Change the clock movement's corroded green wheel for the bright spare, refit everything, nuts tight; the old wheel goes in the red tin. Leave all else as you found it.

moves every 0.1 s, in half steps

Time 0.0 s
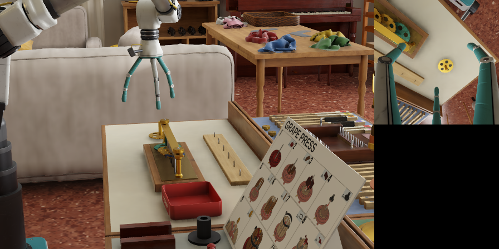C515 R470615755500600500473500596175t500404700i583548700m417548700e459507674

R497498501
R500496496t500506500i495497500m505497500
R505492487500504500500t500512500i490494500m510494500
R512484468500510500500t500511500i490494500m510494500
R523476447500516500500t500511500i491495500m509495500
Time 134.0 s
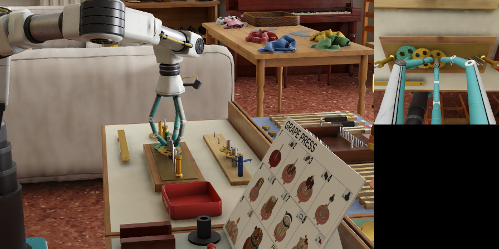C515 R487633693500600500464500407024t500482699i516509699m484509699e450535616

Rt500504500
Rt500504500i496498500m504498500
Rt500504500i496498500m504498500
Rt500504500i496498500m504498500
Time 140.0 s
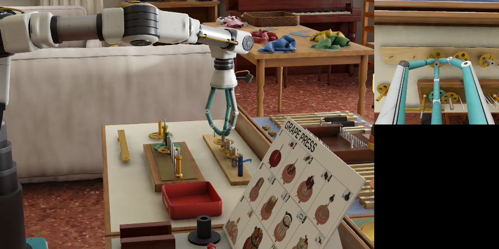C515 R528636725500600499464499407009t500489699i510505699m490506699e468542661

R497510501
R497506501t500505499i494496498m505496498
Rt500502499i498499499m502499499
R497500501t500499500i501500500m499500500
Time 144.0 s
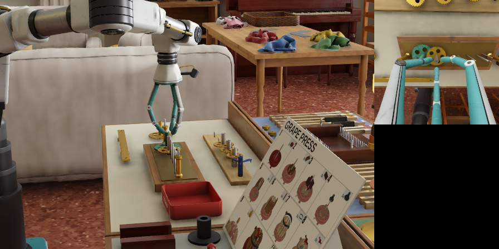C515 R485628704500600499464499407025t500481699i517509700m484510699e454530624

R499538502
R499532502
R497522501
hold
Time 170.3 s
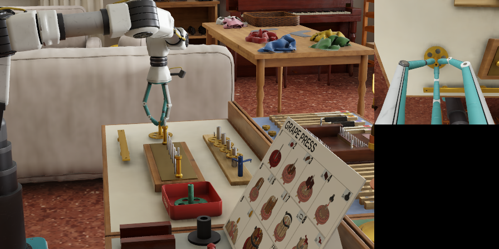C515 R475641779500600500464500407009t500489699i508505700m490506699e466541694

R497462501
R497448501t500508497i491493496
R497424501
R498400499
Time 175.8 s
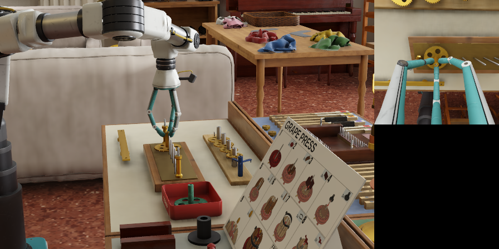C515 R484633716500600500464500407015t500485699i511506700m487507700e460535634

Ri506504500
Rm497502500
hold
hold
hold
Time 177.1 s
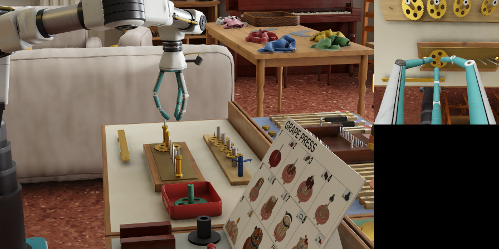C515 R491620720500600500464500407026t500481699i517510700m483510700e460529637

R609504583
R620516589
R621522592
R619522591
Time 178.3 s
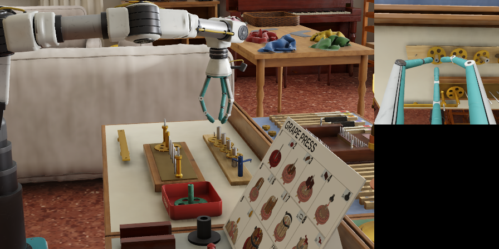C515 R525630745500600500464500407026t500481699i517510700m483510700e468543677

hold
hold
R497508501
R499520502
R499534502
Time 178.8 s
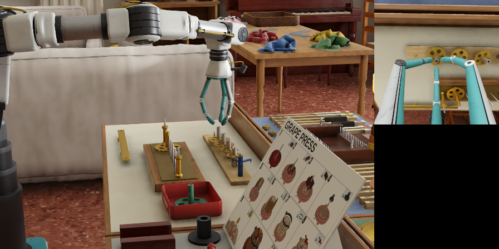C515 R525632745500600500464500407026t500481699i517510700m483510700e468544677

R499538502
R497532501
R497520501
R497510501
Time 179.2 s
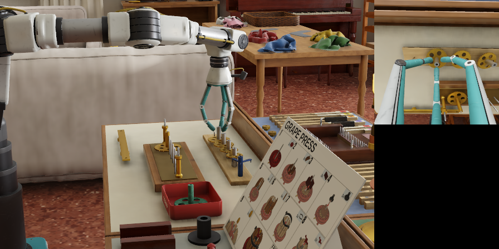C515 R525637745500600500464500407026t500481699i517510700m483510700e468547678

hold
hold
Rt500502501i497498500m503498500
Rt500504501i495497500m505497500
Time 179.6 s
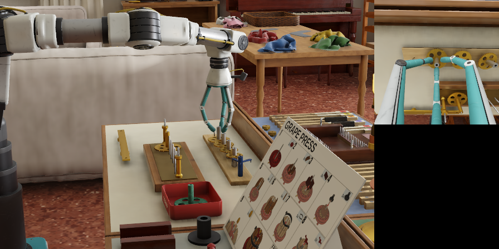C515 R525638745500600500464500407022t500483700i515509700m485509700e468547678

Rt500505500i495497500m505497500
Rt500506500i495497500m505497500
Rt500506500i495497500m505497500
Rt500505500i495497500m501499500
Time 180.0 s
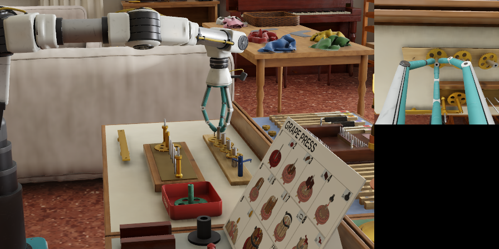C515 R525638745500600500464500407011t500489700i510506701m489506700e468547678

Rt500503499i496498498m504498498
Rt500506497i491495496m510494496
Rt500505498i493495497m509495497
hold
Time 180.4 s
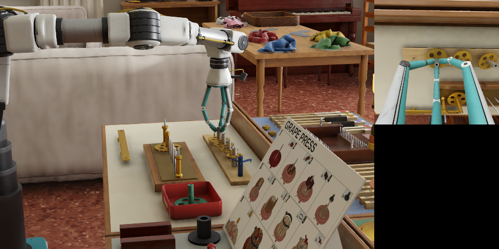C515 R525638745500600500464500407010t500490700i510506700m490506700e468547678

Rm507496497
Rt500505498i493496497
hold
hold
R497486501i492495497m508495497
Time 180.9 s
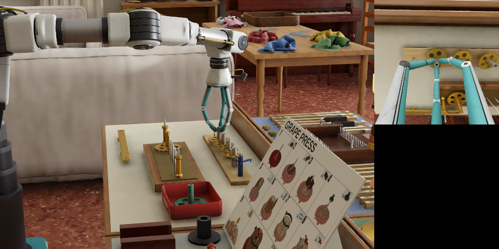C515 R525638745500600500464500407010t500490699i510506700m490506700e468547678

R497474501
R497458501t500506498
R497448501
R497444501e499472502
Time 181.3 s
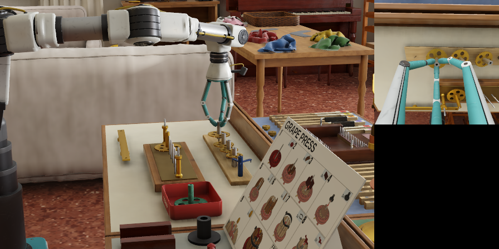C515 R525632745500600500464500407010t500490699i510506700m490506700e468545677

R494442498t500507498i490495496m509495497
R485434488
R473424475i490494496
R450430451i491494496m510494496
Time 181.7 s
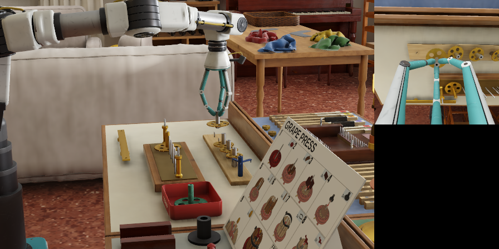C515 R523622743500600500464500407009t500490699i509506700m490506700e468539674

R428444427
R411462408
R400472397
R396478393e470476366
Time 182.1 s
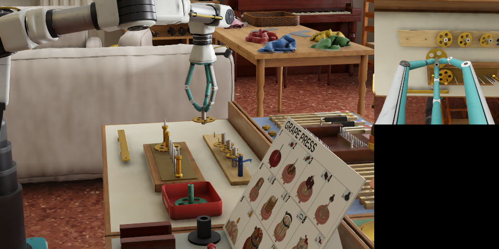C515 R510617729501600500464501407009t500490699i509506700m490506700e466532655

R394480392e461480367
R395482395e454482371
R398484398e452492381
R409488409e452494396
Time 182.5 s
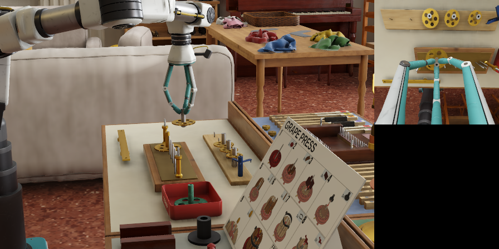C515 R494614712501600500464501407009t500490699i509506700m490506700e459528634

R422494425e458500415
R447506449e471510442
R466516472e486516469
R484518487e496514488
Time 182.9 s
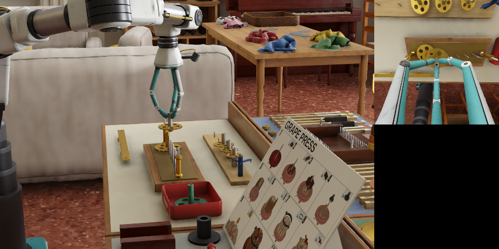C515 R486616704501600500464500407009t500490699i509506700m490506700e453529623

R493514497
hold
hold
R497498501
hold
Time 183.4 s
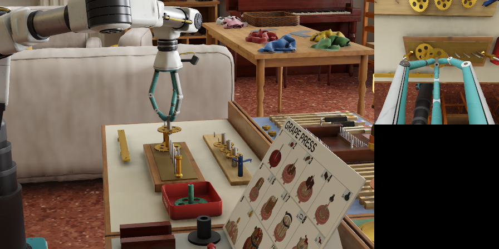C515 R486617704500600500464500407009t500490699i509506700m490506700e453529622

hold
R497498501
R497500501
R497502501
R497506501
R497508501
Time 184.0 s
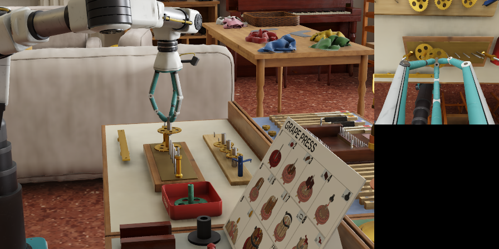C515 R486618704500600500464500407009t500490699i509506700m490506700e453530622

R497510501
R497508501
R497506501
hold
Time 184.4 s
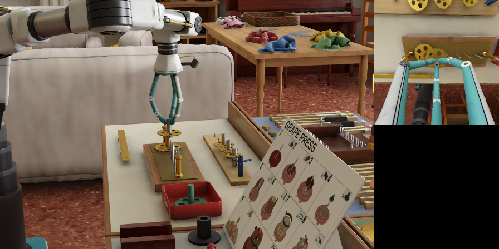C515 R486620704500600500464500407009t500490699i509506700m490506700e453531622

hold
hold
hold
R497506503
R497514503
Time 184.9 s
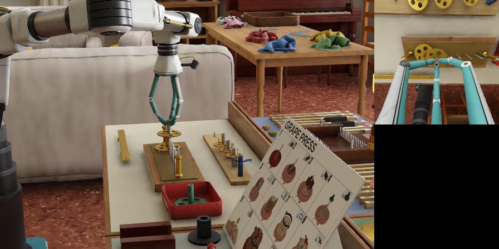C515 R486621704500600500464500407009t500490699i509506700m490506700e454531622

R497528501
R497538501
R497544501
R497546501
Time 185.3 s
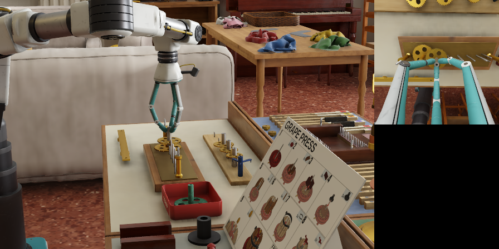C515 R485627704500600500464500407009t500490699i509506700m490506700e454533623

R497540501
R499532502
R499522502
R499514502t500505498i494495497m507496497
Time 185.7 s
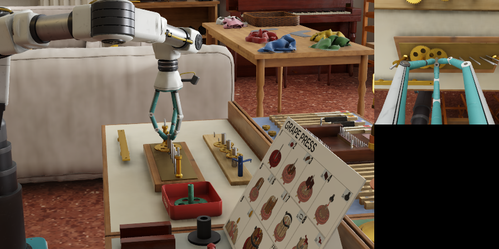C515 R485632704500600500464500407009t500490699i509506699m490506700e455536624

Rt500502499i498498499m502499499
Rt500499500i501500500m499500500
R497498501t500499500i501501500m499500500
Rt500498500i502501500m499501500
Rt500497500i502501500m499501500
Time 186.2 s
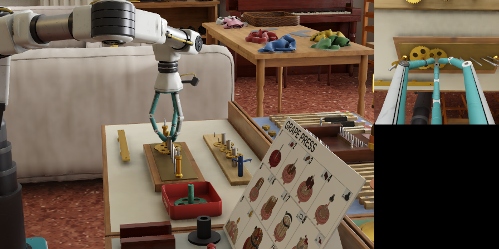C515 R486633704500600500464500407013t500488699i511507700m487507700e455536624

Rt500494500i505503500m496502500
Rt500494500i505503500m496502500
Ri504502500
hold
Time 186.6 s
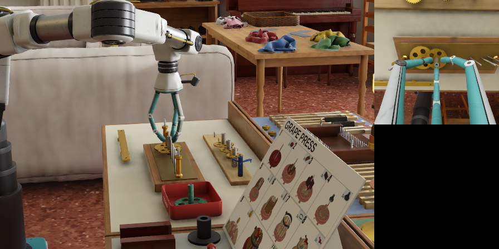C515 R486633704500600500464500407026t500481699i517510700m483509700e455536624

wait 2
R497486501
R497474501
R499458502e494478498
R503446503e494476498
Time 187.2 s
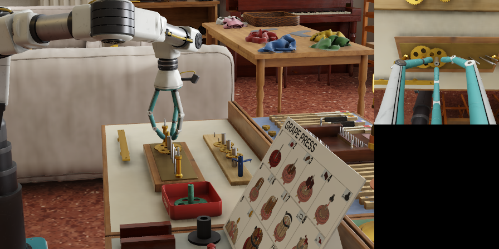C515 R486630704500600500464500407026t500481699i517510700m483509700e455535623

R521450512
R542462525
R572480541
R596492552
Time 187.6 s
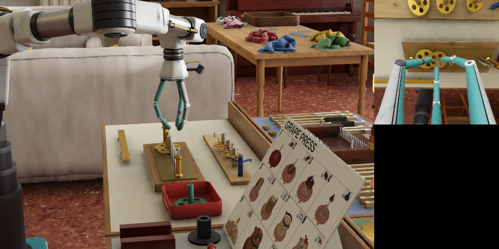C515 R491624707500600500464500407026t500481699i517510700m483509700e456532627

R614502561
R622504567
R626506568e540522612
R622506567e536526617
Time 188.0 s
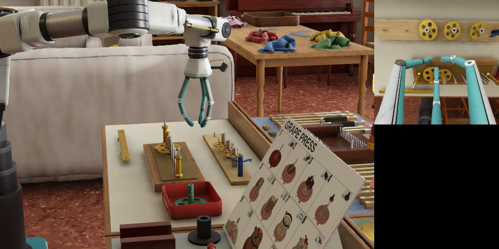C515 R510625716499600500464499407026t500481699i517510700m483509700e463535642

R610508560e529528612
R591512548e521530596
R562518535
R535522520
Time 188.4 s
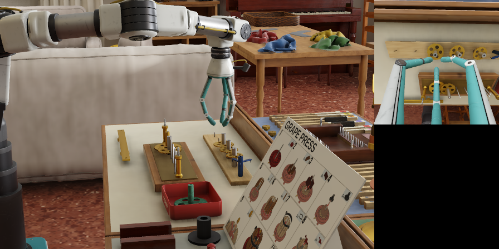C515 R526627724499600500464499407026t500481699i517510700m483509700e467539658

R513520510
R503514503
hold
hold
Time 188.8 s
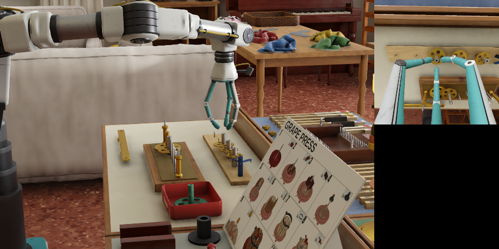C515 R528630725500600500464500407026t500481699i517510700m483509700e468541661

hold
hold
R497510501
R497522501
R497534501
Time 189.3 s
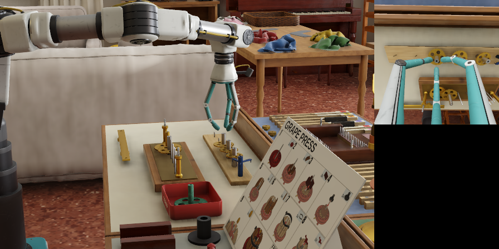C515 R528632725500600500464500407026t500481699i517510700m483509700e468542661

R497536501
R497530501
R496522499
hold
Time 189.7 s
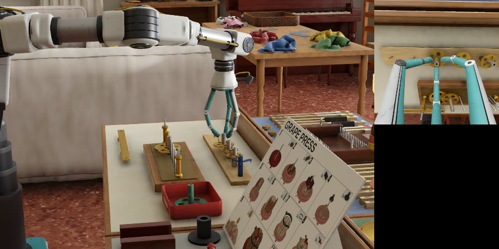C515 R528637725500600500464500407026t500481699i517510700m483509700e468544661

hold
hold
Rt500503500i497498500m504498500
Rt500505500i495497500m506497500
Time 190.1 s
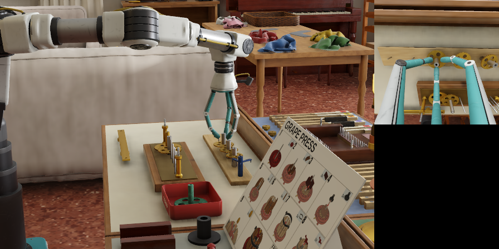C515 R528638725500600500464500407022t500483699i515509700m485508700e468545661

Rt500505500
Rt500505500i495497500m506497499
Rt500505500i495497500m506497499
Rt500505500i495497500m501499500
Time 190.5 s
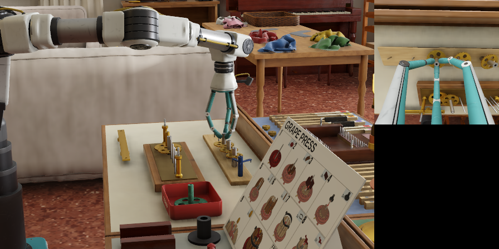C515 R528638725500600500464500407011t500488700i510506700m490506700e468545661

Rt500502499i496498498m503497498
Rt500506497i491495496m510494496
Rt500504498i494496497m508495497
Ri495496498m507496498
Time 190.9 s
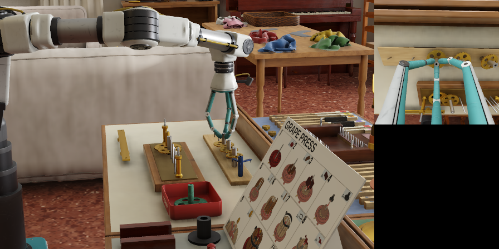C515 R528638725500600500464500407009t500488699i509506700m491505700e468545661

hold
hold
R497486501
R497476501
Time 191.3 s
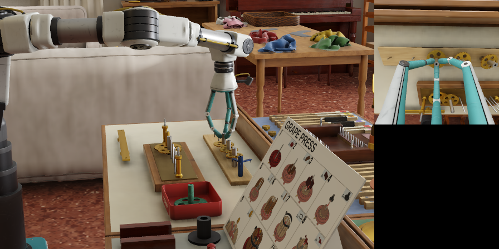C515 R528637725500600500464500407010t500488699i509506700m491505700e468545661

R497462501
R497452501
R497448501
R496446500t500506498i494496497m507496497
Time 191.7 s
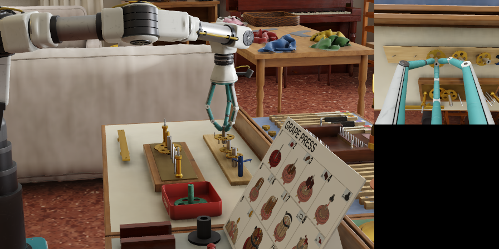C515 R528631725500600500464500407010t500488699i509506700m491505700e468542660

R489438496i493495497m508495497
R477428487t500507497i492495496m509495496
R453430467t500507498i492495497
R431438445
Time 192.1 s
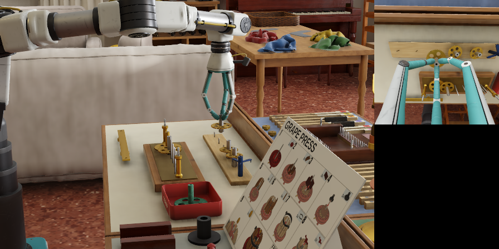C515 R524621722500600500464500407009t500488699i509506699m491506699e467536656

R408456428t500506498e468462389
R394468418
R388476414
R386480413
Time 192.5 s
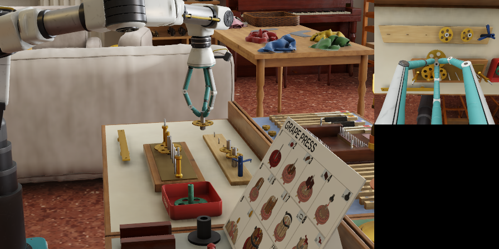C515 R509616709501600500464501407009t500488699i509506699m492506699e461531637

R388482412
R393482418m507494497
R406488427
R422496442e457504430
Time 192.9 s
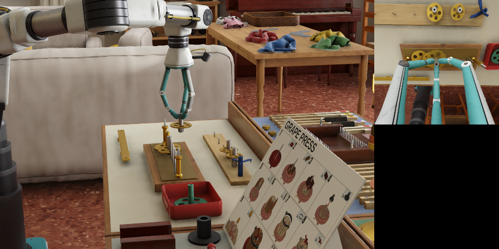C515 R493614697501600500464501407009t500488699i509505699m491505699e452530620

R446508462
R467516479
R486514492
R494510498
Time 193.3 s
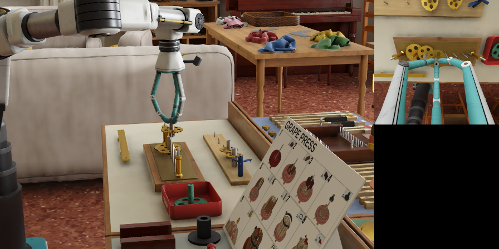C515 R487616693500600500464500407009t500488699i509505699m491505699e448531614

hold
R497500501
hold
hold
R496498500i493494497m508495497
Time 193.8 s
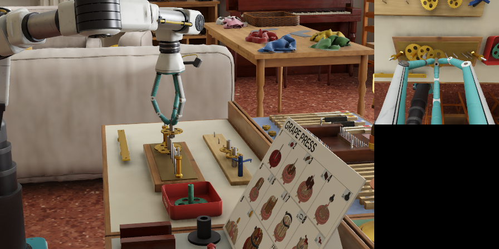C515 R487617693500600500464500407009t500488699i509505699m491505699e448531614

R494500500
R494504500
R496506500
R496510500
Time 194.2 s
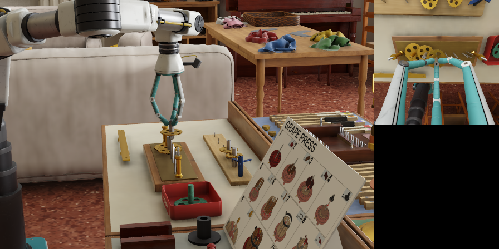C515 R487618692500600500464500407009t500488699i510505699m491505699e448532614

R497510501
R497510501
R497506501
hold
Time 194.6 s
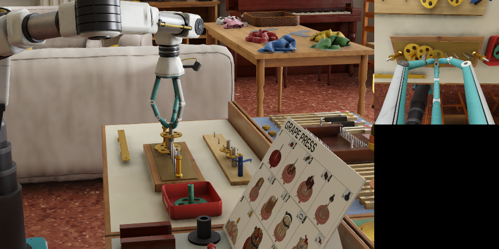C515 R487620692500600500464500407009t500488699i510505699m491505699e448532614

hold
hold
R497506501
R497514503
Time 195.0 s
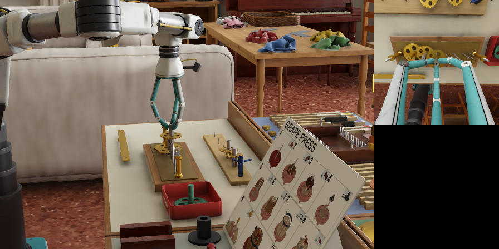C515 R487621692500600500464500407009t500488699i510505699m491505699e448533614

R497528503
R497538503
R497544501
R497546501
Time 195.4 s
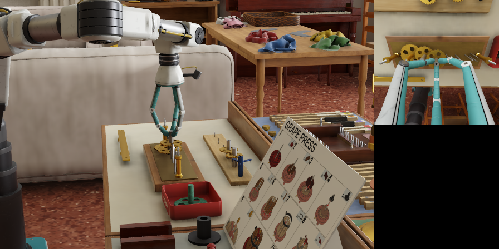C515 R487627693500600500464500407009t500488699i510505699m491505699e449535614

R497540501
R497532501t500507498i492495497m507494497
R497522501
R497512501t500505499i494496498m506495498
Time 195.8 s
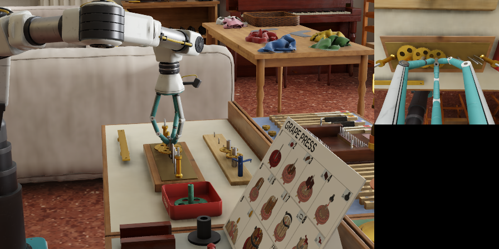C515 R487632693500600500464500407009t500488699i509505699m491505700e450537615

Rt500502499i498498499m502499499
Rt500499500i501500500m500501500
R497498501t500499500i502500500m499501500
Rt500498500i502501500m499501500
Rt500498500i502501500m498501500
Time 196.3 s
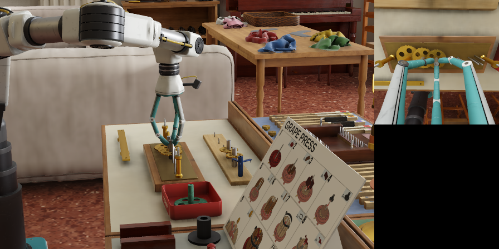C515 R487633693500600500464500407014t500486699i512506700m489506700e450538615

Rt500495500i505503500m494503500
Ri505503500
R497498501
Rt500499500
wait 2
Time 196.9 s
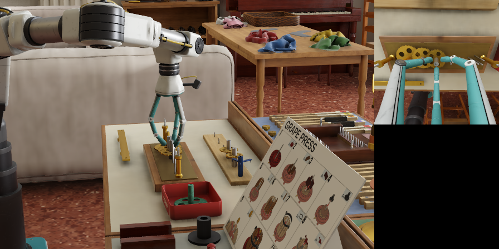C515 R487633693500600500464500407026t500481699i517509700m483509700e450538615

R497488501
R497476501e496488499
R499458502
R503446503
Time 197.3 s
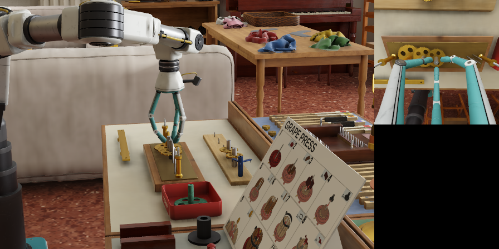C515 R487629693500600500464500407026t500481699i517509700m483509700e449536615

R520450510
R544460515
R574478524
R601492533
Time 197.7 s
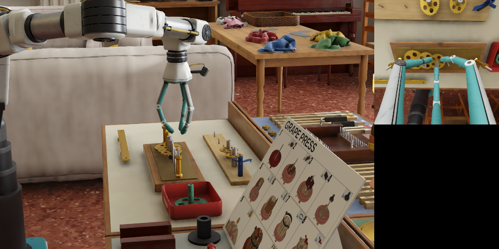C515 R494624695500600500464500407026t500481699i517509700m483509700e451534617

R620502538e548504581
R630506542e549508590
R632506542
R628506541
